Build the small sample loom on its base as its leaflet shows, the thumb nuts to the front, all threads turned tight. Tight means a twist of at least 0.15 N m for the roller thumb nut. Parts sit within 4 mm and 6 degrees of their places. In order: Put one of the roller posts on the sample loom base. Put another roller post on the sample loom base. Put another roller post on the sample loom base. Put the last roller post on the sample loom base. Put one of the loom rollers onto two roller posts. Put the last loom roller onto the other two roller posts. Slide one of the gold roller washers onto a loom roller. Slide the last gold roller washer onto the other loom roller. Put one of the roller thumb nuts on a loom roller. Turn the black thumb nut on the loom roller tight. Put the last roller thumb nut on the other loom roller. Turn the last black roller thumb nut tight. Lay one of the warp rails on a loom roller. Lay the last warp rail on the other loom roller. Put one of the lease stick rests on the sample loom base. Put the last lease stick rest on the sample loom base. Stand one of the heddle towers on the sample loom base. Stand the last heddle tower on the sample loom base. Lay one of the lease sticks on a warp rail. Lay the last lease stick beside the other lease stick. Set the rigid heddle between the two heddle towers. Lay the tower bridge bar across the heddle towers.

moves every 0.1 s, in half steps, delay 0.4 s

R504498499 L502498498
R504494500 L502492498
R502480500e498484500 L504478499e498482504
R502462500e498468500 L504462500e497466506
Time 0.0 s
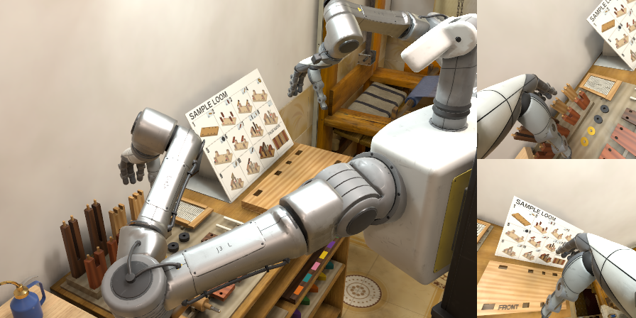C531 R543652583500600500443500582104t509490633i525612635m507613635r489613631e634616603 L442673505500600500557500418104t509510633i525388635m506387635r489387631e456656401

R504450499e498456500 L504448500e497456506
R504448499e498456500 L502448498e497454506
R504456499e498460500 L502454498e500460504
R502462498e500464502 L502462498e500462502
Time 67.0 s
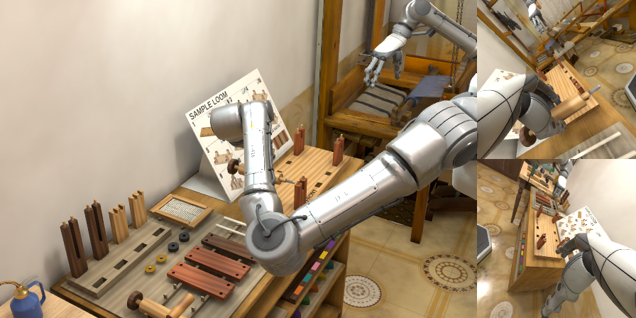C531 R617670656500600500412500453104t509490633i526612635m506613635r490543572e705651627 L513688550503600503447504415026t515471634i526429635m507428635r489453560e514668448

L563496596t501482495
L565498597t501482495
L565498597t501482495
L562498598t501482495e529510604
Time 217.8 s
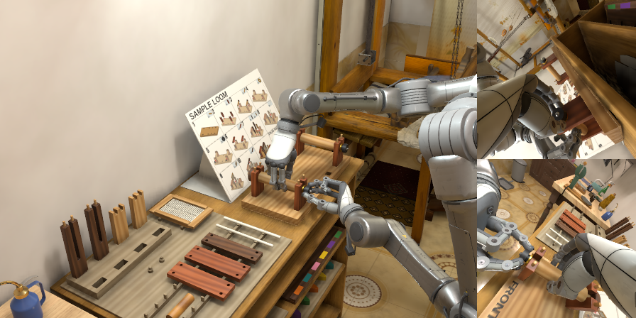C531 R527709564505600507448509415026t515526634i526569635m507569635r489546560e621658591 L545711554415500552448490415022t515469634i526431635m506431635r489456570e615710431

Rt494522494 L502496500411500553500t501482494r500500497
Rt494522494 L504496500411498553500t501482494r500499497
Rt494522494 L504496502411498553500t501482494r500499497e465516606
Rt494522494 L504496502411498553500t501482494r500499497
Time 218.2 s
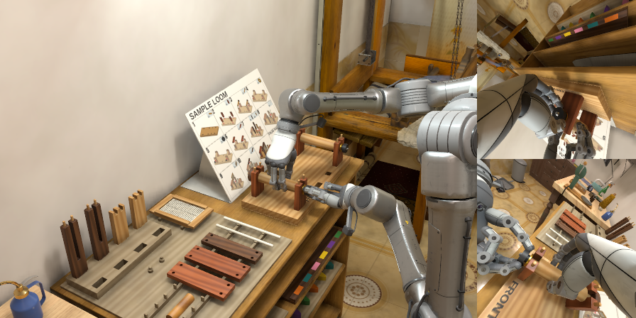C531 R527709564505600507448509415026t515526634i526569635m507569635r489546560e622658591 L545711554415499553465425443021t516468634i526432635m506431635r489456566e593713435

Rt494522494 L506496503411498553500t501482494
Rt494522494 L504498502411498553500t501482494r500499498
Rt494522494 L504498502413498554500t500482494
Rt494522494 L504498502412498556500t500482494r500498499e487498559
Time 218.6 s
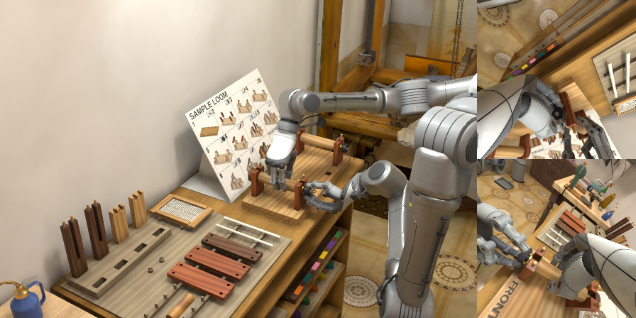C531 R527709564505600507448509415026t515526634i526569635m507569635r489546560e622658591 L545710554415500553497400495021t516468633i525431635m506431635r489455563e585715449

Rt494522494 L504498502412498556500t500482494e513502540
Rt494522494 L506500503419498550500t500482494e526504521
Rt494522494 L504500500428500545500t500482494e530504506
Rt494522494 L504500500450500532500t500482494e525504497
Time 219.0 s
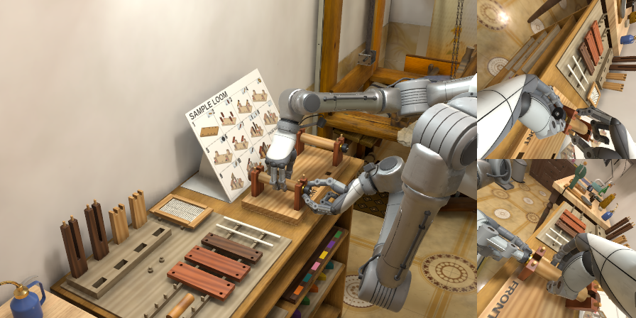C531 R527709564505600507448509415026t515526634i526569635m507569635r489546560e622658591 L544710554415500553538431561021t516468633i525431635m506431635r489454560e577715469

Rt494522494 L504500499476500515500t500482494
Rt494522494 Lt500482494
Rt494522494 Lt500482494
Rt494522494 Lt500482494
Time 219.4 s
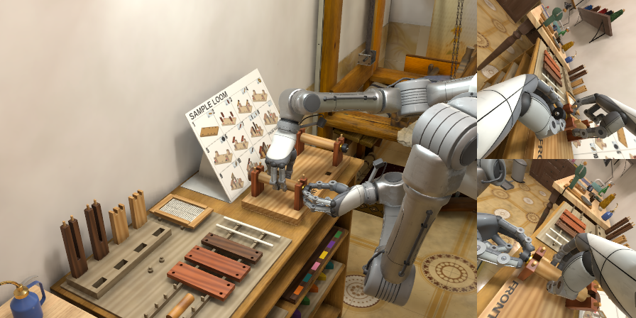C531 R527709564505600507448509415026t515526634i526569635m507569635r489546560e622658591 L545710554415501552551484584021t516468633i525431635m506431635r489453560e582716471

Rt494522494 Lt500491498i499505499m500505499
Rt494522494 L504498500500502502500t500501500i500501500m500501500
Rt494522494 L504498500513500494500i500499500m500499500
Rt494522494 L504498502539500477500
Rt494522494 L504498502563500462500t500500499i500499500m500499500
Rt494522494 L504498499579500451500t500501500i500499500
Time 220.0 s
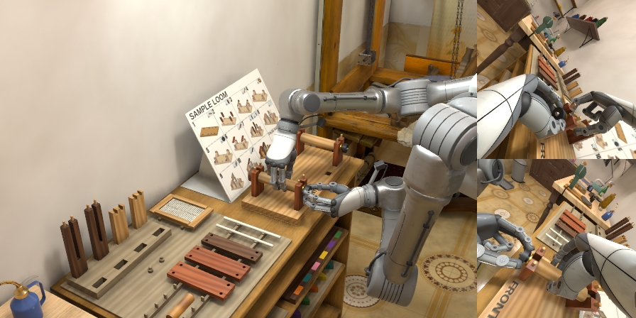C531 R527709564505600507448509415026t515526634i526569635m507569635r489546560e622658591 L545710554415500552552488585022t515469634i526431635m506431636r489453560e582716471

Rt494522494 L502498498585500448500t499504500i500496500m500496500
Rt494522494 L502498498587500446500t499504500m500496499
Rt494522494 L502496498589500447500t500502500e511500457
Rt494522494 L502496496589500447500t500501500m500498500r500502504e451496443
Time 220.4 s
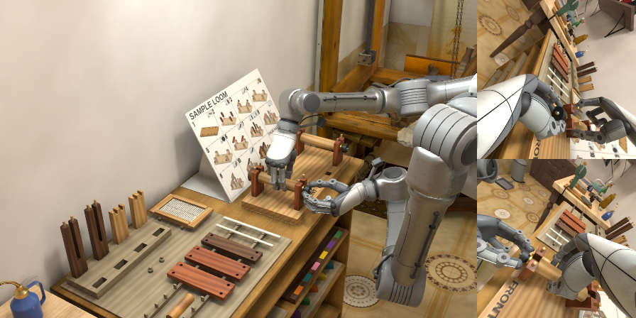C531 R527709564505600507448509415026t515526634i526569635m507569635r489546560e621658591 L545710555415500552543443570026t515471633i526429635m506429636r489453560e590717469

Rt494522494 L500498496589500447500t500500501i500499500r500503507e432490427
Rt494522494 L500500498588502444500r500503507
Rt494522494 L502500498588502444500r500501506
Rt494522494 L504498497589502447500m501500500r500500504
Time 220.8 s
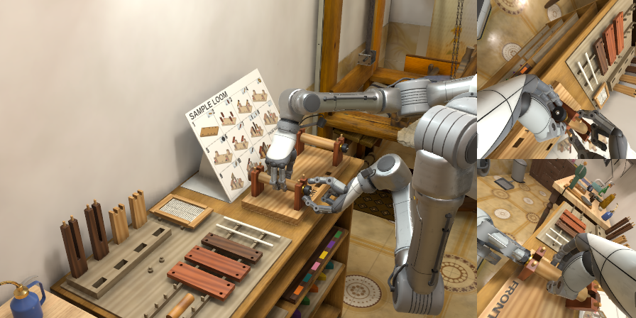C531 R527709564505600507448509415026t515526634i526569635m507569635r489546560e621658591 L545710555414499551511402517033t515474633i526425635m506425635r489453561e591717459

Rt494522494 L502498496589502449500t500501500r500500503e546480407
Rt494522494 L502500496589502449500
Rt494522494 L502500498589502449500
Rt494522494 L502500498591504449500r500500501
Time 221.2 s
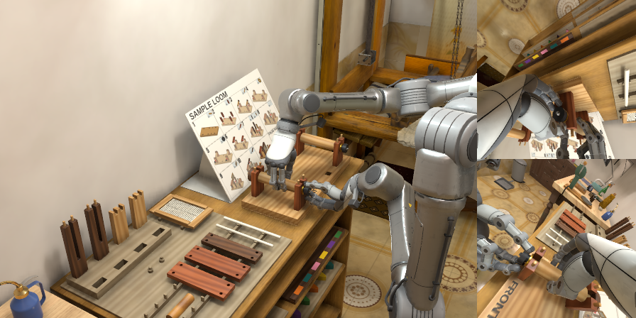C531 R527709564505600507448509415026t515526634i526569635m507569635r489546560e622658591 L545710555414501551472416454033t515474634i526424635m506424635r489456569e591714441

Rt494522494 L502502496584502454500
Rt494522494 L502502496574500459500
Rt494522494 L502500496552500472500
Rt494522494 L502500498526500489500
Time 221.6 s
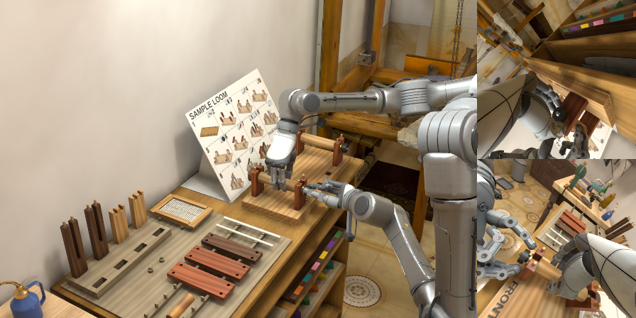C531 R527709564505600507448509415026t515526634i526569635m507569635r489546560e622658591 L545710555414501552450476417034t514475634i526424635m507425635r489456571e609711431

Rt494522494
Rt494522494
Rt494522494
Rt494522494 L502500498498500500500t501496500i500503500m500503500
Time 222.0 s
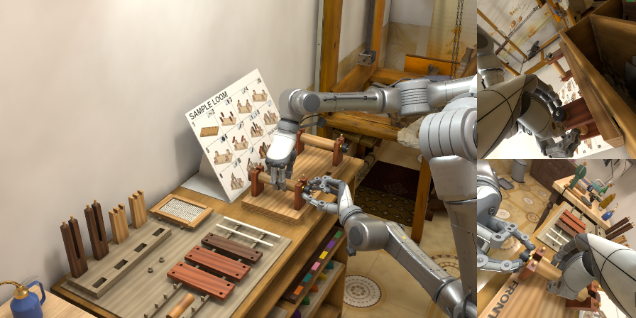C531 R527709564505600507448509415026t515526634i526569635m507569635r489546560e621658591 L545710554414500552449520416034t514475634i526424635m507425635r489456571e622710435

Rt494522494 Lt501495500i500505500m500505500
Rt494522494 L502498500498500502500t501495500i500505500
Rt494522494 L502498500t501496500i500505500m500505500
Rt494522494 Lt501496500i500505500m499500500
Rt494522494 Lt500500499i500501500m500501500
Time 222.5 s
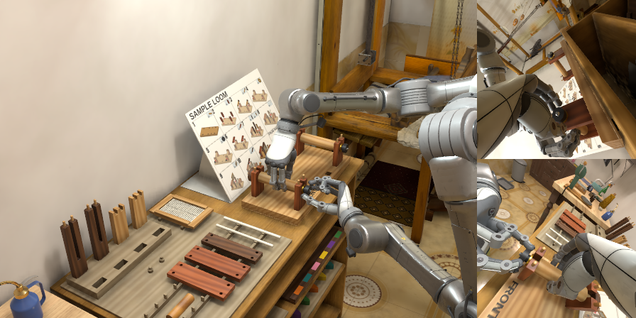C531 R527709564505600507448509415026t515526634i526569635m507569635r489546560e621658591 L545711554414500552449520416031t515473634i526426635m507426635r489456571e622710434

Rt494522494 Lt501488496i499506498m499506497r500500498
Rt494522494 Lt502478493i498510496m500512495r500500497
Rt494522494 L502498500487500506500t502480494i498510497m500510496r500500497
Rt494522494 L502498498467500520500t502478493i498511496m500510496r500500497
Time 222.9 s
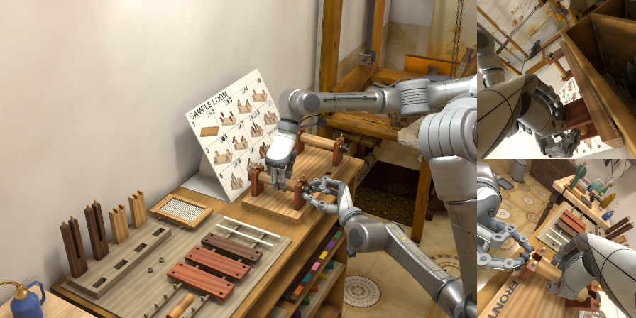C531 R527709564505600507448509415026t515526634i526569635m507569635r489546560e621658591 L545711554414500552449519416024t515470634i526430636m507429636r489456571e622710434

Rt494522494 L502498500448502532500t502477492i498512496m499511496r500500497e444504479
Rt494522494 L502498500430502542500t502474491i498513496m499512495r500500497
Rt494522494 L504498500422502547500t502471489i497515495m500514494r500500497
Rt494522494i499491498 L502496498419500548500t503469488m500514494r500499497
Rt494522494 L502496500419500548500t503469488r500499497e402516542
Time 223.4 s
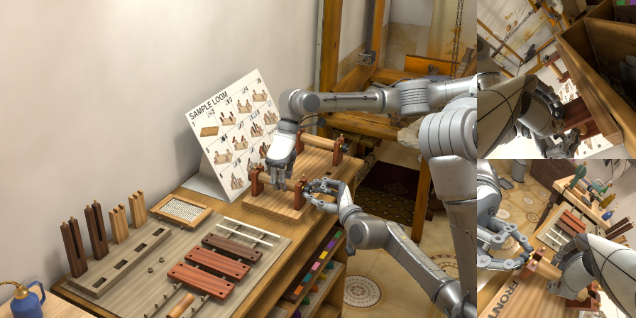C531 R527709564505600507448509415026t515526634i526569635m507569635r489546560e621658591 L545711554414500552448500414021t516468633i526431635m507431635r489456568e616710432

Rt494522494 L502496500419500548500t502470488r500499497
Rt494522494 L504496500419500548500t502470488
Rt494522494 L502498500419500548500t502470488r500499498e456518591
Rt494522494 L502498502419500548500t502470488
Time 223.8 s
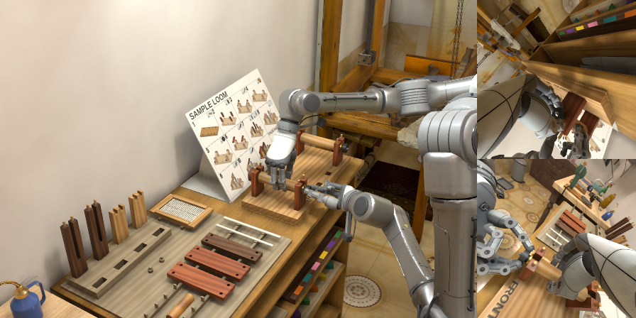C531 R527709564505600507448509415026t515526634i526569635m507569635r489546560e622658591 L544710554415500552458439433020t516467633i525432635m506431635r489456564e595712434

Rt494522494 L504498502419498550500t502470488r500498499
Rt494522494 L504498502424498547500t502470488
Rt495522494 L502498502433498540500t501470488
Rt495522494 L502498500452498528500t501471488
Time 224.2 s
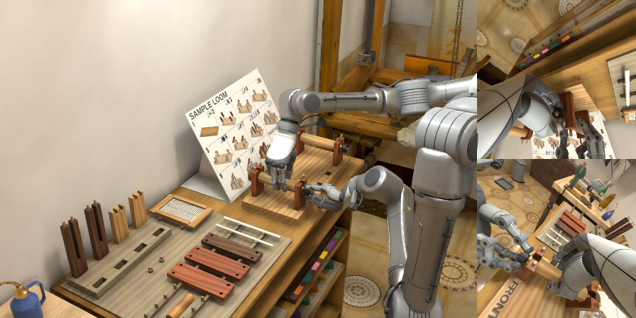C531 R527709564505600507448509415026t515526634i526569635m507569635r489546560e622658591 L544710554415500553488403481020t516467633i525431635m505431635r489455561e584715450

Rt495523493 L504500502476498513500t501470488
Rt495523493 Lt501470488
Rt495523493 Lt501470488
Rt495523493 Lt500470488
